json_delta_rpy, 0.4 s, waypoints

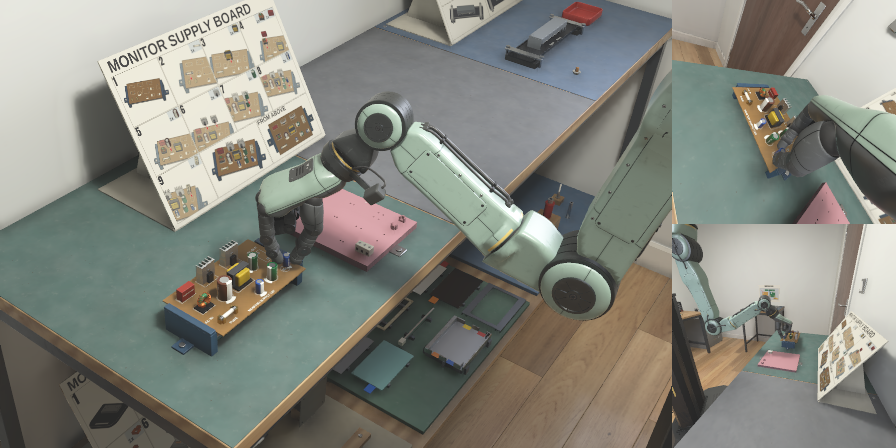R 571 -121 73, 3 -1 -100, 100 7 3, 0, tips 20 42 149, 22 68 151, 8 54 76, -13 51 67. Camera 479 887 876, 2 -81 -59, -100 -6 6

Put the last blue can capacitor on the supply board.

{"arm": {"position": {"x": 1.0, "y": -0.3, "z": -4.7}, "rotation": {"roll": 0.7, "pitch": 0.0, "yaw": 0.5}, "thumb": {"thumb_x": 0.9, "thumb_y": 8.3, "thumb_z": -2.1}, "index": {"index_x": 1.1, "index_y": -8.0, "index_z": -2.8}, "middle": {"middle_x": 0.0, "middle_y": 0.0, "middle_z": -0.2}, "ring": {"ring_x": 0.0, "ring_y": 0.0, "ring_z": -0.1}}}
